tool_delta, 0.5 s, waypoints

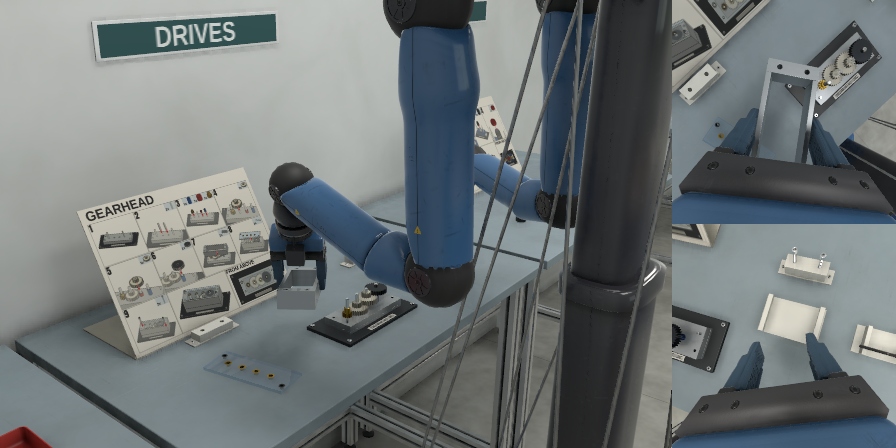R 189 582 1544, -48 87 12, 25 0 97, 60. L -70 535 1203, 3 94 34, 100 -1 -6, 68. Base. Camera 677, 0 33 94, 100 1 0

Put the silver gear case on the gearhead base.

R500500500500500500501 L603603557473514561490 B500500500
